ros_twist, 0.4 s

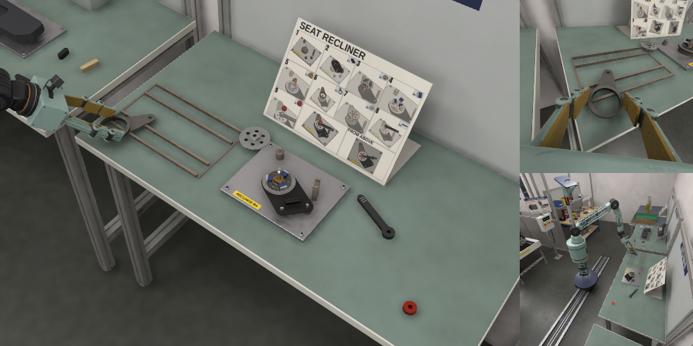R 868 -95 921, 41 -64 -65, -84 -53 0, 85. Base. Camera -339 -709 2242, 63 10 -77, 16 -99 0

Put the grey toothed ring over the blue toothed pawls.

twist: {linear: {x: -0.008, y: -0.028, z: 0.067}, angular: {x: 0.12, y: -0.16, z: -0.43}}
gripper: {position: 0.074}
cmd_vel: {linear: {x: 0.000, y: 0.000}, angular: {z: 0.000}}
